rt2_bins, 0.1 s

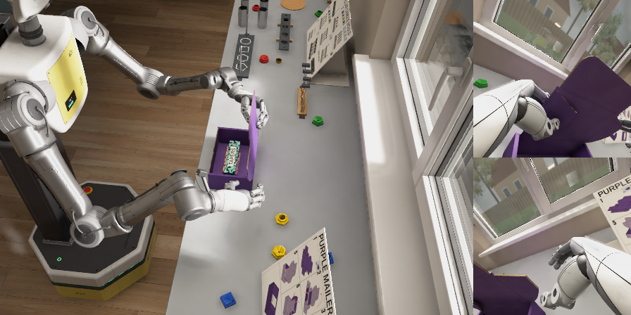R 734 -233 951, 22 84 -49, 97 -24 1, 56, tips 13 14 134, 24 87 136, 7 86 135, -11 87 132. L 734 60 940, 12 -92 -37, -99 -10 -7, 3, tips 18 -43 132, 25 -62 134, 7 -64 134, -11 -69 130. Base. Camera 768 -1112 2056, -5 67 -74, 99 10 2

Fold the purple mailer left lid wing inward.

0 144 135 125 134 127 128 131 128 130 128 128 128 128 128 128 128 128 128 128 128 128 128 128 128 128 255 129 129 129 128 126 129 128 128 128 128 128 128 128 128 128
